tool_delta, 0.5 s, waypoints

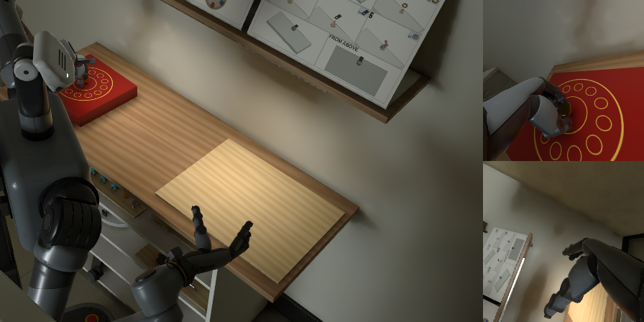R 74 993 835, 11 -13 99, 95 31 -7, 96, tips 17 -13 122, 29 106 123, 6 107 125, -18 107 121. L -404 1333 1709, 11 99 3, 7 2 -100, 24, tips 18 -31 121, 26 -69 123, 6 -73 122, -13 -40 64. Base. Camera 1399, 8 69 71, 99 -12 0

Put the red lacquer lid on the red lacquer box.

R500500500 L503499480500500500532t499520502i502488501m500494503r500500503 B500500500
